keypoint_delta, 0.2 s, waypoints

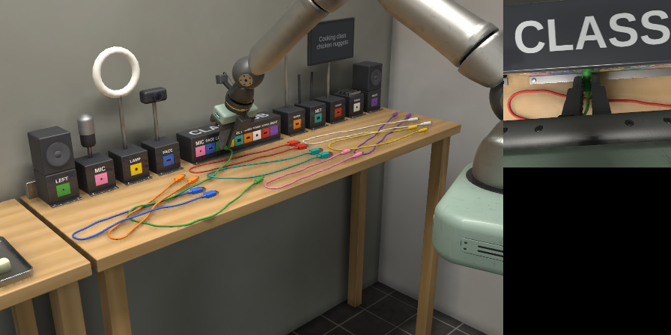R -83 455 1405, -31 89 35, 75 0 66, 10. Camera 497, -1 35 94, 100 3 0

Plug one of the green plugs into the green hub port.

R500499500489500490511500510
